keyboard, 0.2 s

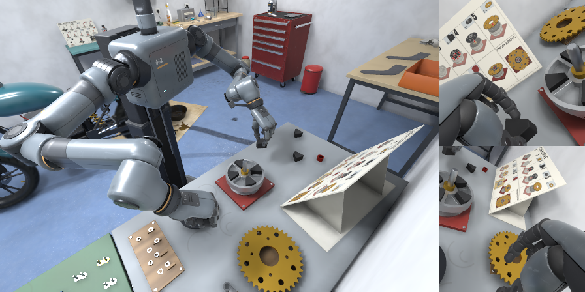R -71 478 267, 0 100 0, 98 0 21, 20, tips 17 21 124, 26 72 125, 6 44 75, -13 40 66. L 142 540 643, 1 100 -5, -60 5 80, 12, tips 16 -27 124, 25 -66 125, 6 -45 65, -13 -42 59. Base. Camera 668, -4 66 75, 100 6 0

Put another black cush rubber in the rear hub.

L> a13 r6 s18 q8 x12
